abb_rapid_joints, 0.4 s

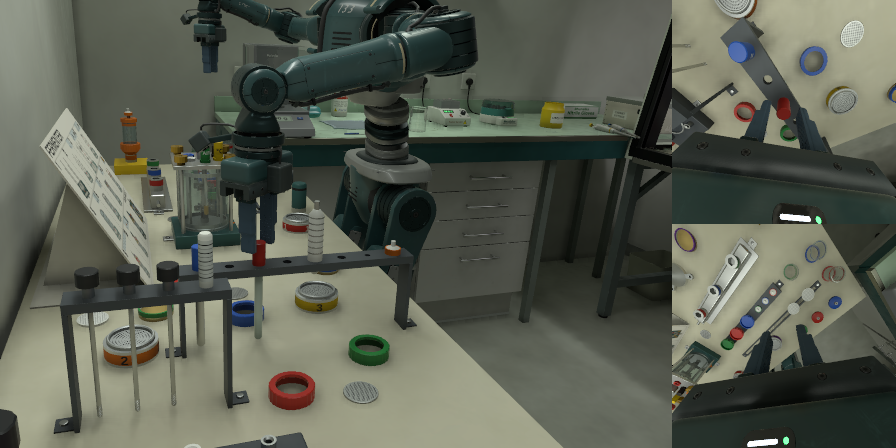R joints 86 85 -69 112 -83 106 60, 359 -418 329, 0 0 -100, -53 -85 0, 34. L joints 86 79 -100 76 -88 77 131, 416 571 165, -1 1 -100, -71 -71 0, 36. Torso joints 494. Base. Camera 569 1323 449, -32 -89 -32, -95 32 5
T_ROB_R: MoveAbsJ [86.0,84.9,-68.9,112.2,-83.5,106.0,60.3], vmax, fine, tool0;
T_ROB_R: g_MoveTo 34.2;
T_ROB_L: MoveAbsJ [86.3,79.2,-99.8,75.6,-87.7,77.1,131.2], vmax, fine, tool0;
T_ROB_L: g_MoveTo 36.4;
Set_torso [494.3];
Set_base [0.0,0.0,0.0];

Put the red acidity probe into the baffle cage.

T_ROB_R: MoveAbsJ [85.9,85.0,-68.9,112.2,-83.5,105.9,60.3], vmax, fine, tool0;
T_ROB_L: MoveAbsJ [85.9,78.9,-100.7,75.2,-87.3,75.9,131.0], vmax, fine, tool0;
